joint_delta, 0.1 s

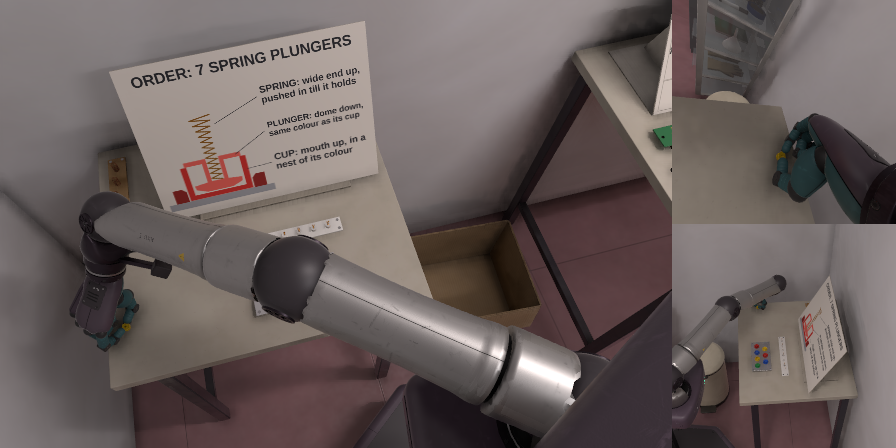R joints -61 83 -6 26 -135 -76 77, 299 632 2, 0 0 -100, -87 50 0, 2, tips 18 33 106, 19 56 108, 6 43 72, -10 40 64, -21 39 58. Torso joints 647. Base. Camera -7 271 898, 47 -3 -88, -10 -100 -2

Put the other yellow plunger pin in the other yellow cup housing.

R500500500499500500500498t500502500i500498500m500500499r500500499l500500499 B500500500
